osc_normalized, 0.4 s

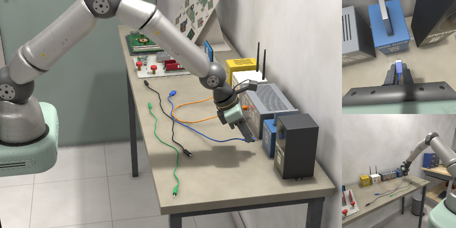R 704 -145 60, 48 -7 -87, -15 -99 0, 16. Base. Camera 269 -1555 893, 13 88 -46, 99 -15 -2

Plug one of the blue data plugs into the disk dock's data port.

[0.057, 0.006, -0.020, -0.003, 0.000, 0.204, 1.00, 0.000, 0.000, 0.000]
